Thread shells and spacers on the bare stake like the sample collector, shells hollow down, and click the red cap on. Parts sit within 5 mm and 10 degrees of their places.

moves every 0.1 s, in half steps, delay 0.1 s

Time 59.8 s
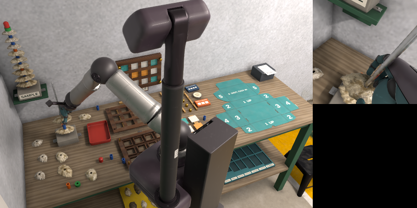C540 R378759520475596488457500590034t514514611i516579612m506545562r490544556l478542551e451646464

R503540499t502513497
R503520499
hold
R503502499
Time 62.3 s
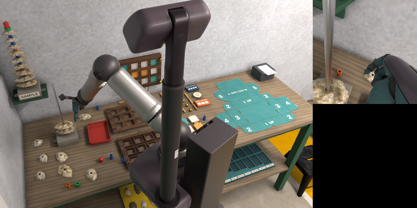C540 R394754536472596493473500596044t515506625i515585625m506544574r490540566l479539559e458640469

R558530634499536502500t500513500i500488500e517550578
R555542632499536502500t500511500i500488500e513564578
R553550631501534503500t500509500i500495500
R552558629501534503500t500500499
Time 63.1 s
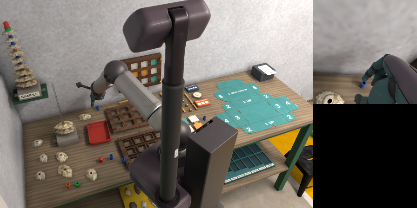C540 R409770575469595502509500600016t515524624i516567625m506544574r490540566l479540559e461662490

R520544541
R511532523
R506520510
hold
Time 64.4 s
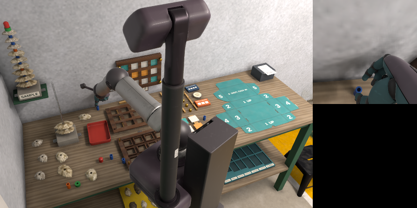C540 R411776581470595505514500599017t515525624i516569625m506544574r490540566l479540559e461670493

R498518499
R498538499t500499500
R498548499t500503499i500496499m500500499r500500499
R498540499t500502500i500498500m500499500
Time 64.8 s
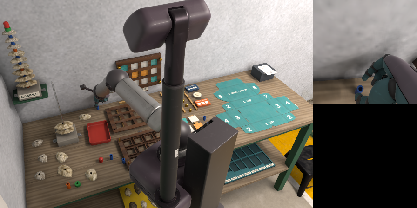C540 R411780581470595504514500599016t515525624i516568625m506544574r490540566l479540559e460674493

R501524498t500504500i500497500m500500499
Rt501508499i501493499m500500497r500500497l500500498
Rt500501500i500499500m499500500r500501500l500499500
Rt500504499i500495499m500500499r500500499l500500499
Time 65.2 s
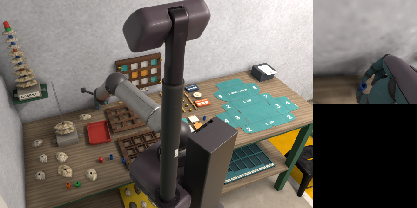C540 R411783581470595504514500599008t516531623i516563625m506543573r490540565l479539559e460677493

Rt499500501i499499501m500500502r500500502l500500501
Rl500500501
Rt500501501i500498501
Rt500503500i501496500
Rt500504500i501495500
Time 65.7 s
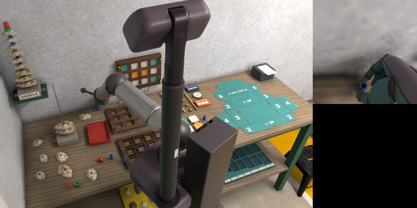C540 R411783581470595504514500599006t515532624i516561626m506543574r490540566l479539560e460677493

Rt499500500i500498500
Rt500505499i500494498m500500499r500500499l500500499
Rt501510497i501489496m500500497r500500497l500500497
Rt502515495i502487495l501500497
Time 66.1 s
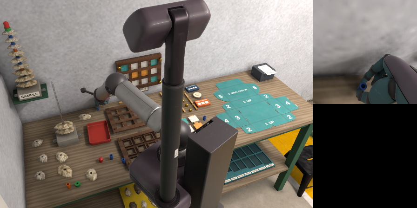C540 R411783581470595505514500599004t515532624i516559625m506544574r490540566l479539559e460677493

Rm500500497r500500497
Rt502515495i502487495m500500497r500500497l501501497
Rm500500497r500500497
Rt502514496m500500497r500500497
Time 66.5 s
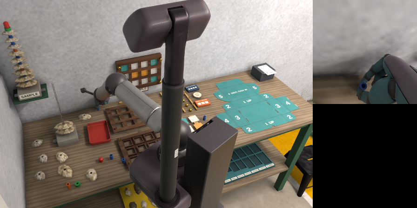C540 R411783581470595504514500599002t515534624i516558625m506544570r490540562l479540555e460677493

Rm500500497r500500497l500500498
hold
Rm500500497r500501497l500500498
R501496498
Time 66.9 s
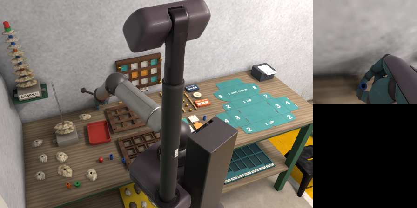C540 R411783581470595504514500599003t515534624i516558625m507544567r491540559l479540553e460677493

R502478496m500500497l500501499
R499456493500498500500m500501498r499501499l500501499
R497424483500494500500
R492400471500488500500
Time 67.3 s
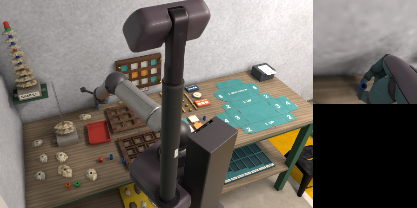C540 R410780580470595504513500599003t515534624i516558625m507545563r490541557l479541551e460672492

R487380458500484500500m500500499r500502499l500501499
R484372447499482502500e533382478
R479370438499482502500e540382473
R478370433500480500500e544388470
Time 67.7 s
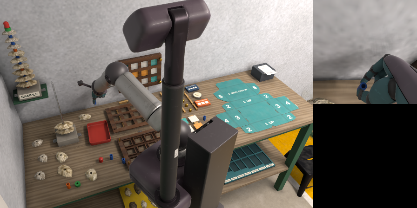C540 R408763574469595502506500600003t515534624i516558625m507545563r490543556l478542550e464655488

R473372428498480499500e544394466
R471374428498480499500e545402464
R469376424498482499500e546410462
R469378424500482500500
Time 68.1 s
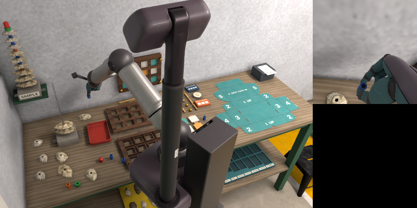C540 R404743563469595499496500600003t515534624i516558625m507545562r490543556l478542550e470639482

R465378422500482500500
R463378421500480500500
R461380422500480500500
R461380422498480499500
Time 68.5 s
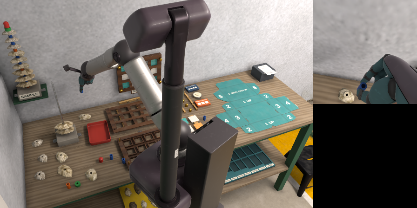C540 R398725552469595496486500599003t515534624i516558625m507545562r490543556l478542550e477627476

R459382421500482500500
R457382420497482501500
R455384420499482502500
R452386420499480502500
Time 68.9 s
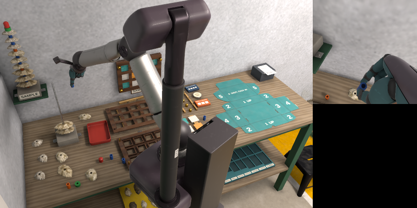C540 R391707540470595493477500597003t515534624i516558625m507545562r490543556l478542550e482620470

R450392421500480500500
R450400421500482500500e513484482
R454418430500486500500e504490487
R461440443500488500500
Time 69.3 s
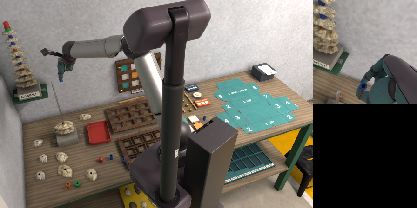C540 R383691527471595490467500594003t515534624i516558625m507545562r490543556l478542550e485617466

R471468459
R481492471
R488502483
hold
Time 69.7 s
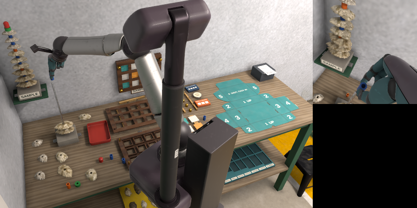C540 R378686521471595489463500593003t515534624i516558625m507545562r490543556l478542550e484616465

hold
hold
hold
R505500498
R507500499
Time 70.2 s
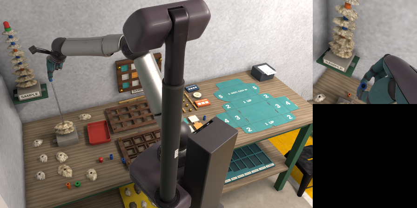C540 R378686520471595489463500593003t515534624i516558625m507545562r490543556l478542550e484617465

R507500499
R506502501
R506506501
R504510500
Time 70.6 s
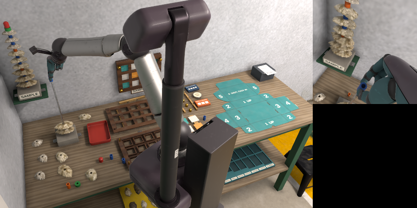C540 R378687520471595489463500593003t515534624i516558625m507545562r490543556l478542550e484616464

R504512500
R503512499
R504510500
hold
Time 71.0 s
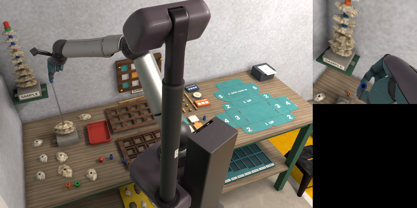C540 R378689520471595489463500593003t515534624i516558625m507545562r490543556l478542550e483617465

R504502500
Rt503515495i502487496
hold
hold
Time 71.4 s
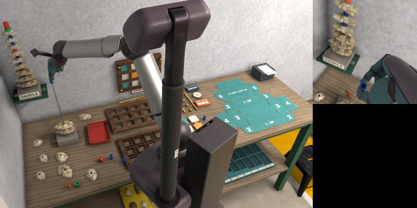C540 R378689520471595489463500593003t516534624i516559626m507545562r490543556l478542550e483617465

R503544499
R503590499
R503634499
R503650499
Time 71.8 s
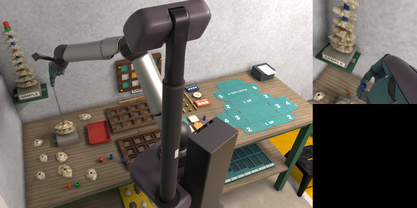C540 R378699520471595489463500593003t516534624i516559626m507545562r490543556l478542550e480619465

R504654500
R503654499
R503654499
R504654500
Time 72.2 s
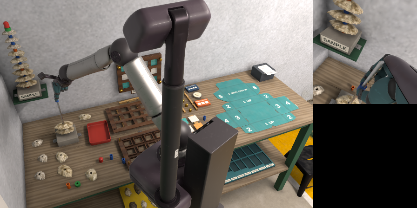C540 R378723520471595489463500593003t516534624i516559626m507545562r490543556l478542550e470626466

R504654500
R504650500
R503628499
R503600499
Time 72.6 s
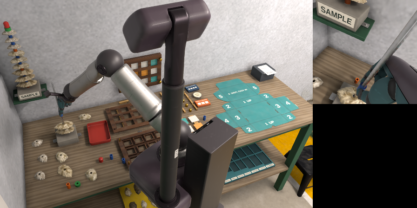C540 R378747520471595488463500593003t516534624i516559626m507545562r490543556l478542550e457637464

R503566499t501513496i502486495
R504540500
R503522499
hold
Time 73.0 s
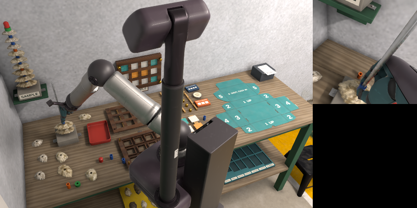C540 R378756520471595489463500593003t515534624i516559626m507545562r490543556l478542550e452643462

hold
hold
hold
hold
Rt502512496i502489496
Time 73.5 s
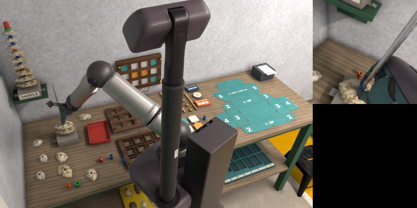C540 R378756520471595489463500593003t515534624i516559626m507545562r490543556l478542550e451643461

Rt500500501i500504501m500500502r500500501
Rt499479503i498525502m500500504r500498502l500499501
Rt498463501i498535501m500499508r500498506l501499503
Rt500461499i499539497m500499509r500499506l500499505
Ri501525496m499499508r500499504l500499505
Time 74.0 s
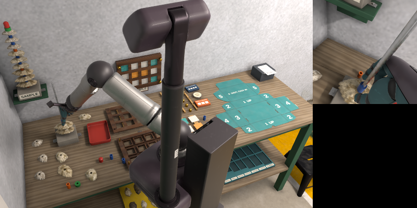C540 R378756520471595489463500593042t514509627i514587628m507544568r490541559l478541552e451643461

Rt501485497r500500502l500499503
Rr500500502l500500502
Rr500500502l500500502
Rr500500502
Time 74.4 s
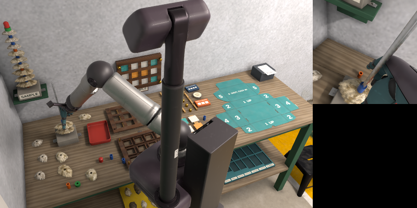C540 R378756520471595489463500593071t515488623i515604624m506543574r490541563l478540557e451643461

R514494503r500500502
R532490507l501500501
R564488505r500499501
R596492496r500499501
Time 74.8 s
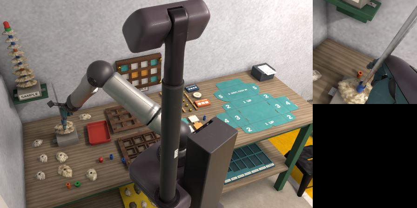C540 R380756521471595489463500593071t515488623i515604624m506543574r490541565l478540558e453642461

R615500479500488500500t500516501i500488501l500499501e513464469
R619510463500468500500t500517499e518470487
R610520450499446502500t500515497i500488499e526476515
R598528442497428501500t500508495i500490490e530486542
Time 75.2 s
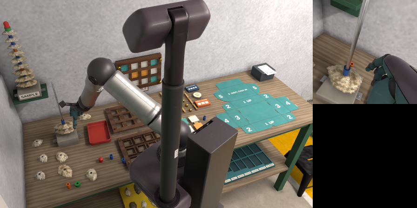C540 R396756518472595487455499589050t515503623i515592626m506543574r490540566l478539559e455636457

R585530433497418501500t500505494i500494493
R572532422497412501500t500503495i500496493
R560532411497410501500t500503498i500499501
R547532405497410501500t500506498i500495500m501500498r500501498l501500498
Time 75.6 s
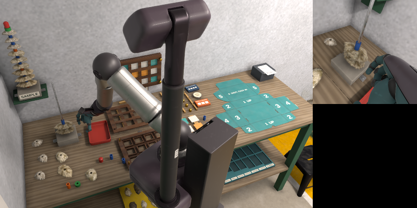C540 R409760507480595476423499564040t515509617i515584617m506543574r490540566l478539559e459636465

R532530400497410501500t499500499i500500499m501500500r500501500l501500500
R516528396497410501500t500499498
R498524396498410499500t500497499i500503498m500500501r500500501l500500501e473532496
R480522396498410499500e463536484
